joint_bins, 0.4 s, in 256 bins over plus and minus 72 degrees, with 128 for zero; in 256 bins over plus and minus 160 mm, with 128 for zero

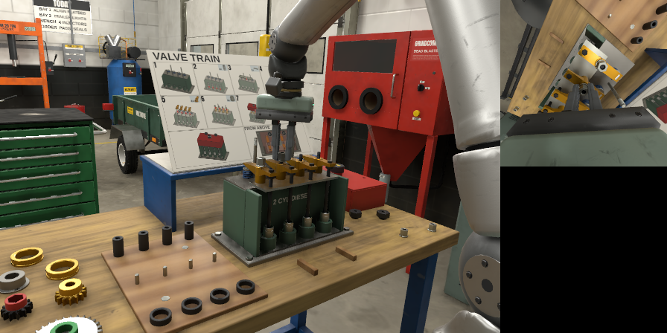R joints 18 21 6 95 -3 63 -142, 540 -119 192, 1 0 -100, 76 65 0, 16. Torso joints 459. Base. Camera -55 367 366, 80 -54 -26, -56 -83 4

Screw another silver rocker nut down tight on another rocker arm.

128 128 128 128 128 127 128 0 128 128 128 128
